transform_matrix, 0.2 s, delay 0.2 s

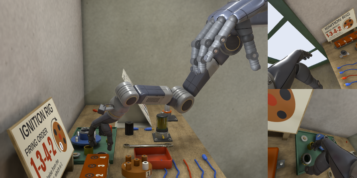R 607 -159 60, 0 0 -100, 67 -74 0, 64, tips 15 7 124, 24 86 125, 7 87 125, -10 40 67, -21 39 60. L 427 412 410, 0 0 -100, -100 0 0, 96, tips 15 12 123, 21 -106 124, 4 -106 125, -13 -107 122, -28 -104 102. Base. Camera 702 902 461, -20 -96 -17, -98 21 0
right matrix: 0.738 0.674 -0.005 0.607 0.674 -0.738 -0.005 -0.159 -0.007 0.000 -1.000 0.060; gripper: 0.064; thumb: 0.015 0.007 0.124; index: 0.024 0.086 0.125; middle: 0.007 0.087 0.125; ring: -0.010 0.040 0.067; little: -0.021 0.039 0.060
left matrix: 0.000 -1.000 -0.003 0.427 -1.000 0.000 -0.003 0.412 0.003 0.003 -1.000 0.410; gripper: 0.096; thumb: 0.015 0.012 0.123; index: 0.021 -0.106 0.124; middle: 0.004 -0.106 0.125; ring: -0.013 -0.107 0.122; little: -0.028 -0.104 0.102
base: 0.000 0.000 0.000

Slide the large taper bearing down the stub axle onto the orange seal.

right matrix: 0.732 0.681 0.001 0.610 0.681 -0.732 -0.002 -0.158 -0.001 0.002 -1.000 0.048; thumb: 0.015 0.007 0.125
left matrix: 0.000 -1.000 -0.002 0.427 -1.000 0.000 -0.002 0.412 0.002 0.002 -1.000 0.410
